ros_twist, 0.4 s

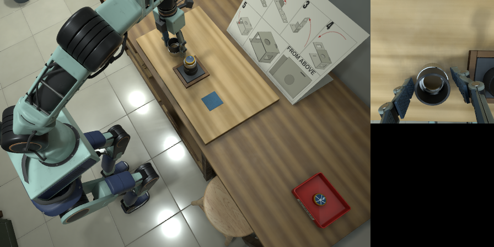R 578 78 53, 0 0 -100, 14 -99 0, 73. Base. Camera 270 -472 811, 16 33 -93, 77 -63 -8

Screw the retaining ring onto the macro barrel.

twist: {linear: {x: 0.000, y: 0.000, z: 0.000}, angular: {x: 0.00, y: 0.00, z: 0.00}}
gripper: {position: 0.033}
cmd_vel: {linear: {x: 0.000, y: 0.000}, angular: {z: 0.000}}
